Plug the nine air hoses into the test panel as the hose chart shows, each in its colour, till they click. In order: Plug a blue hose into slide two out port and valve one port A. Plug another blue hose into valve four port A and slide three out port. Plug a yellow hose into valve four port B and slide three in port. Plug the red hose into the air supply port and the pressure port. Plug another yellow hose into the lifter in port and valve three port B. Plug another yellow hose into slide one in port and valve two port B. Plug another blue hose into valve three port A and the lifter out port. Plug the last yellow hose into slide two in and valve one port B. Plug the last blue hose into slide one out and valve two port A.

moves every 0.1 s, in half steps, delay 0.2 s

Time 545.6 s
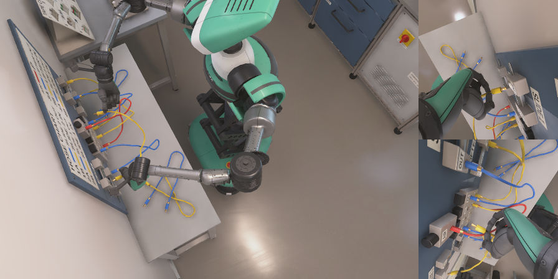C568 R395787390508541409482590539000t519538607i520554609m507545562r490544556l478542551e420751503 L416792329434555551470418550000t519463607i520447608m506454562r490457556l478458551e525734315

hold
hold
hold
hold
hold
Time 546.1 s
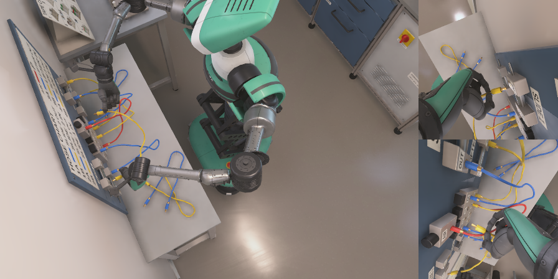C568 R395787390508541409482590539000t519538607i520554609m507545562r490544556l478542551e420751503 L416792329434555551470418550000t519463607i520447608m506454562r490457556l478458551e525734315

L498500501502492495500
L495502504504486490500
L492504506507478486500
L492506508509476485500
L493506505507478486500
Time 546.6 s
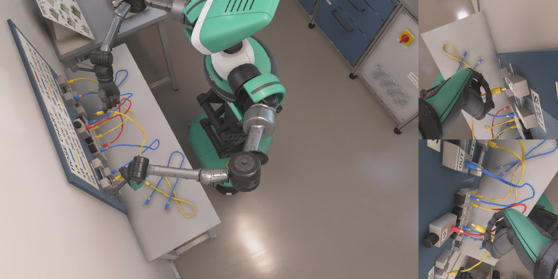C568 R395787390508541409482590539000t519538607i520554609m507545562r490544556l478542551e420751503 L415792330433557548464419546000t519463607i520447608m506454562r490457556l478458551e522733316

L495504504504486490500
L498502501504492494500
hold
L500498500
hold
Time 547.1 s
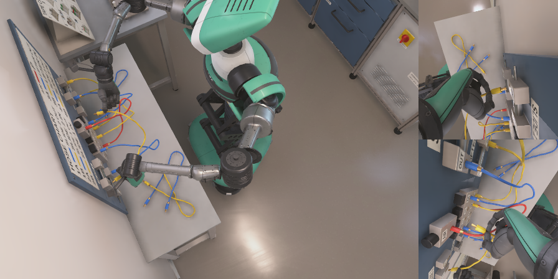C568 R395787390508541409482590539000t519538607i520554609m507545562r490544556l478542551e420751503 L414794330432561541451421536000t519463607i520447608m506454562r490457556l478458551e518733318

hold
hold
hold
hold
hold
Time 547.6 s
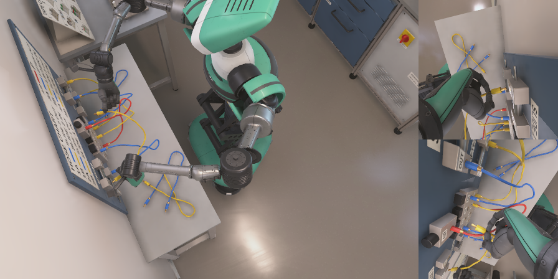C568 R395787390508541409482590539000t519538607i520554609m507545562r490544556l478542551e420751503 L414793330432561541451421536000t519463607i520447608m506454562r490457556l478458551e518733318

hold
hold
hold
hold
hold
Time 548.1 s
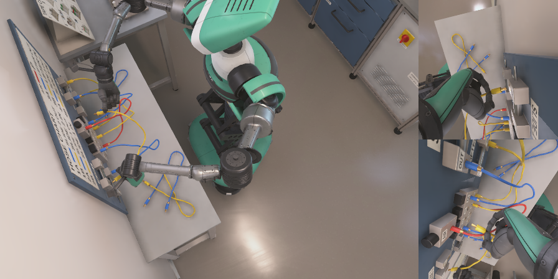C568 R395787390508541409482590539000t519538607i520554609m507545562r490544556l478542551e420751503 L414793330432561541451421536000t519463607i520447608m506454562r490457556l478458551e518733318

hold
hold
hold
hold
hold
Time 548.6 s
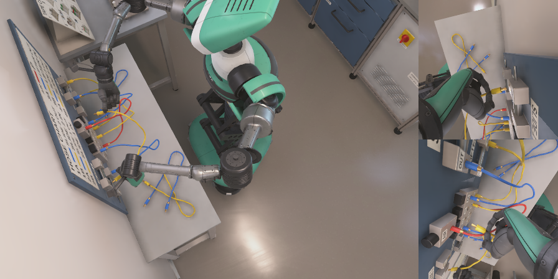C568 R395787390508541409482590539000t519538607i520554609m507545562r490544556l478542551e420751503 L414793330432561541451421536000t519463607i520447608m506454562r490457556l478458551e518733318

hold
hold
hold
hold
hold
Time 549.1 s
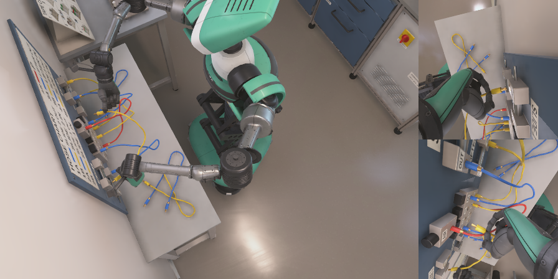C568 R395787390508541409482590539000t519538607i520554609m507545562r490544556l478542551e420751503 L414793330432561541451421536000t519463607i520447608m506454562r490457556l478458551e518733318

hold
hold
hold
hold
hold
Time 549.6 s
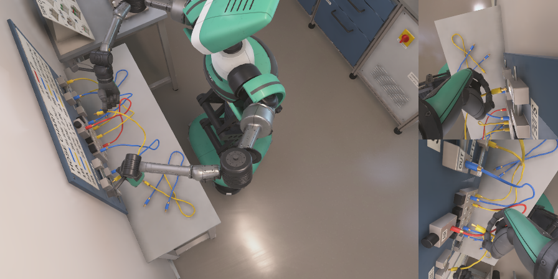C568 R395787390508541409482590539000t519538607i520554609m507545562r490544556l478542551e420751503 L414793330432561541451421536000t519463607i520447608m506454562r490457556l478458551e518733318

hold
hold
hold
hold
hold
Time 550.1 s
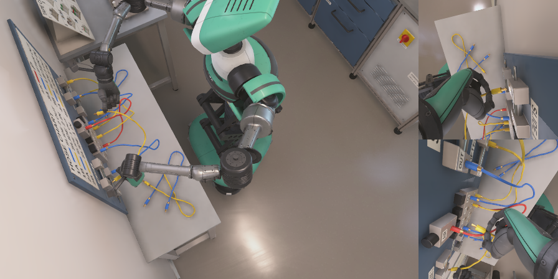C568 R395787390508541409482590539000t519538607i520554609m507545562r490544556l478542551e420751503 L414793330432561541451421536000t519463607i520447608m506454562r490457556l478458551e518733318

hold
L497500499
L495498498499500498500
L494498496
L491498495
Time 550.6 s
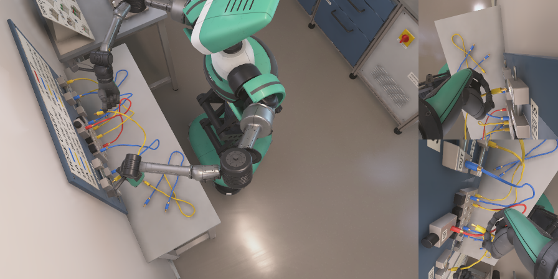C568 R395787390508541409482590539000t519538607i520554609m507545562r490544556l478542551e420751503 L414794330432561541451421536000t519463607i520447608m506454562r490457556l478458551e517733318

L491500495
L491498495
L497494493
L500490489t501487493i502512492
L503486486t501485491i502514490
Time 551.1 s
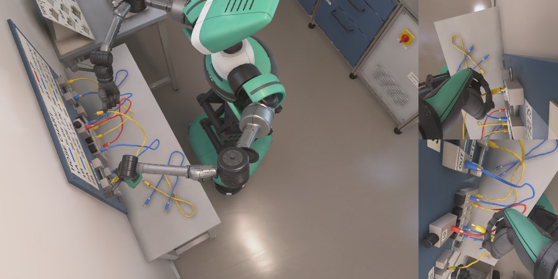C568 R395787390508541409482590539000t519538607i520554609m507545562r490544556l478542551e420751503 L412793329433562541450421536000t518463607i520447608m506454562r490457556l478458551e515733318

L502486484t501483489i503516488
R499500498 L501486482t502481488i504518487
L499488483t502479486i504520485
L497490486t503477484i505521483
L494496490
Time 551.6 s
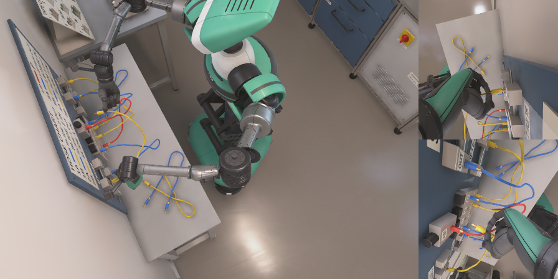C568 R395787390508541409482590539000t519538607i520554609m507545562r490544556l478542551e420751503 L413791327433561541450421536000t518462607i519447608m506454562r490457556l478458551e517732318

L489498489
L484498487i505522483
L478496483
L473496481
L475494480501498502500
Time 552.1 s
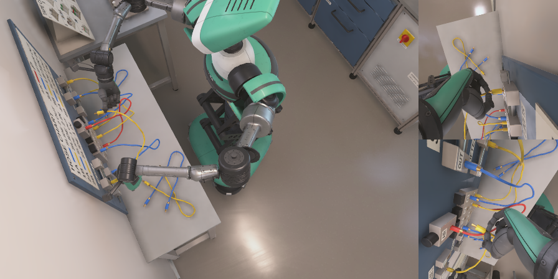C568 R395786390508541409482590539000t519538607i520554609m507545562r490544556l478542551e420751503 L412790326433562542450421536000t518462607i519447608m506454562r490457556l478458551e515733319

hold
R494504496499500498500
hold
hold
hold
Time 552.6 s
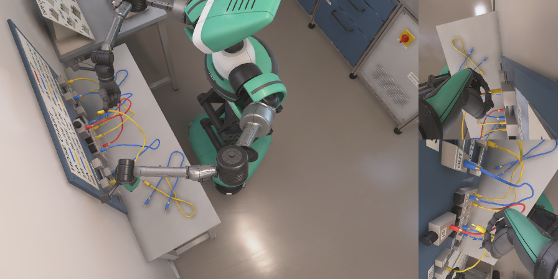C568 R396786390508540409482591539000t519538607i520554609m507545562r490544556l478542551e421751503 L411790325433562542449421535000t517461607i519446609m506454562r490457556l478458551e514733319

hold
L489496489
L498496494e509488501
L506496498e514488498
L510496502
L510496502
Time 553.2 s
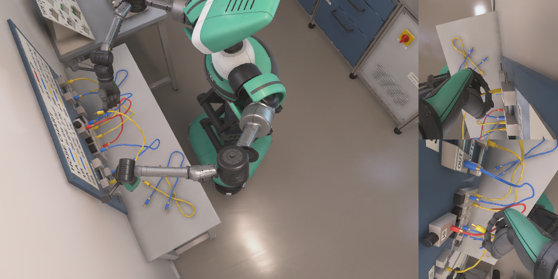C568 R395787390508540409483591539000t519538607i520554609m507545562r490544556l478542551e420751503 L412790325433561541450421535000t518461607i519446609m506454562r490457556l478458551e515732319

R503496501 Lt503479485i505521484
L507496501t503478484i505522483
Lt503477483i505523482
hold
Li505523481
R505514496 L505496502t503479485i505520484m500501501
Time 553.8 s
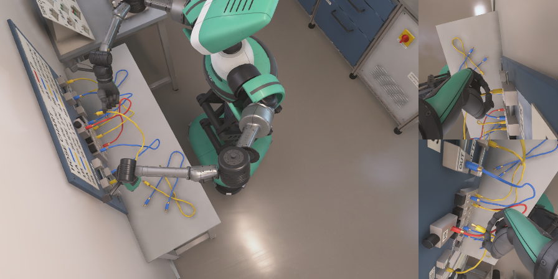C568 R394787389508540409483591539000t519538607i520554609m507545562r490544556l478542551e420751503 L412790325433561542450421535000t518462607i519447609m506454562r490457556l478458551e516732318

R508542484 L501498502t501489492i502508491m500501505r500500503l501502502
R512572471 Lt500503498i499494497m500502509r500504506l502503505
R513592462 Lt500509501i499489499m500501506r500504507l501502508
R513604458t500513493i501487492 L508498503t499511502i498488500r500502506
R514606455499500503500t501515491i502486490 L510498502m500500502r500500504
R510604457t501517489i502484488e494536453 L517490499t500502499i500498500m500500504
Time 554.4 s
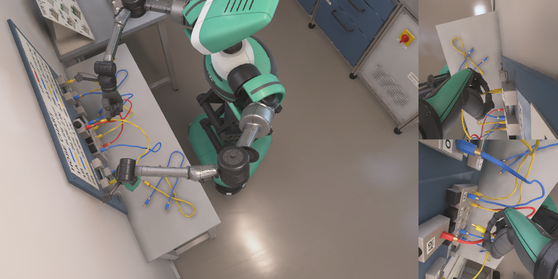C568 R396802383508540409483591539000t519538607i520554609m507545562r490544556l478542551e419758497 L412790326433561542450421535004t518467607i518439607m507456570r490460563l479461557e516732319

R507598458t501519488i503482487e496534454 L531478496i500501500
R496578465t502521486i504480485e497530456 L551466498
R481546469t503523484i505479483e498522460 L574460506
R474520478t502521486i504480485 L595456511500504500500t500503500i500497500
Rt502517489i504483488m500501499r499500499l500500499 L611454506499510498500
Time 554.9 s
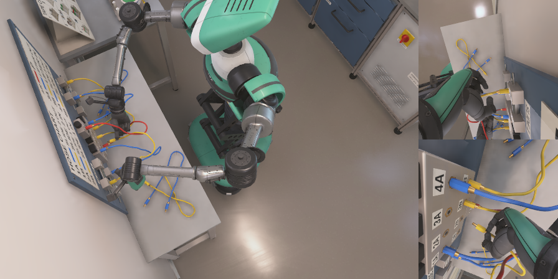C568 R397825373508540409481590538000t518539606i519554608m507545562r490544556l478542551e418766486 L420785326432561541450421535010t518471607i517435608m507457574r490460566l479461559e526730316

Rt501515491i503485490 L617462489499522498500
Rt502517489i504483488l501500500 L616468465498536496500
Rt502520487i504481486m500500501 L611476448498546494500
Rt503521485i505479484 L606480441498550494500
Rt503522484i505479483 L589482448497544497500
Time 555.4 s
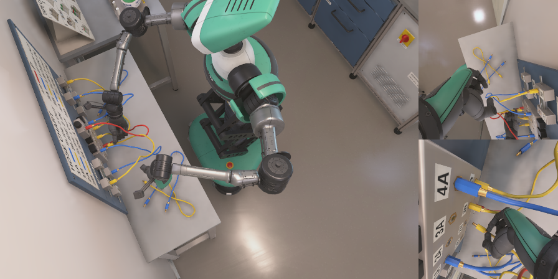C568 R395826371508540409482591538000t518539606i519554608m507546562r489543555l478542550e418766484 L451775322443562553458422546014t518474607i517432608m507456574r490460566l479461559e551737313

L568486461497534497500
L542490476499522498500
L520496490
L505500496499504498500
hold
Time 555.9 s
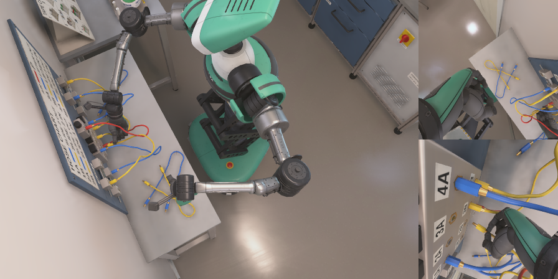C568 R395826371507540409482590538000t518539606i519554608m507545562r489543555l478542551e418766484 L466772314459564565470423556014t518474607i517432608m507456574r490460566l479461559e560743313

hold
R494496500499494503500
R491492504496488506500
R487490505495486509500
R487488505496484510500 L498498501
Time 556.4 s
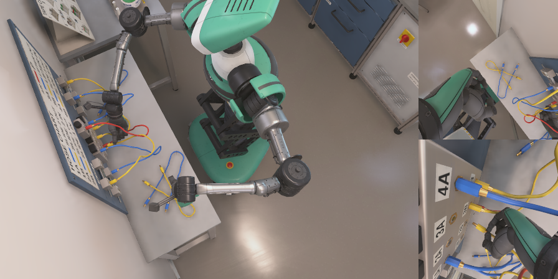C568 R394826372510540409479591537000t518539606i519554608m507545562r489543555l478542551e418766485 L467772313460565565470424557014t518474607i517432608m507456574r490460566l479461559e559743313

R487488505496486510500
R488488503497488508500
hold
hold
hold
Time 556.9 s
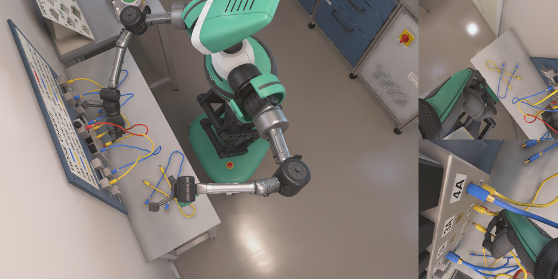C568 R393825373516538409472590532000t518539606i519554608m507545562r489543555l478542551e418767487 L467772314460565565470424557014t518474607i517432608m507456574r490460566l479461559e559743313

hold
R489490500499492503500
R485486500499488503500
R481486497
R482488492
R481490491
